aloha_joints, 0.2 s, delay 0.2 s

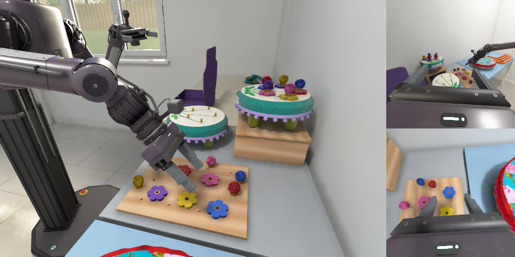R joints 75 79 -89 92 -40 -23 -67, 595 -505 123, 62 -22 -75, -33 -94 0, 68. L joints 15 25 18 139 -74 -4 -114, 445 91 402, 56 -83 -7, -83 -55 -12, 110. Torso joints 705. Base. Camera 564 -860 414, 8 89 -44, 99 -10 -2
[0.256, 0.442, 0.316, 2.431, -1.287, -0.073, -1.981, 1.00, 1.314, 1.379, -1.547, 1.604, -0.690, -0.400, -1.172, 0.62, 0.705, 0.000, 0.000, 0.000]

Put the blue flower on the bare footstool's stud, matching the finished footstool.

[0.255, 0.442, 0.318, 2.435, -1.288, -0.071, -1.979, 1.00, 1.284, 1.178, -1.608, 1.370, -0.626, -0.436, -1.102, 0.62, 0.705, 0.000, 0.000, 0.000]
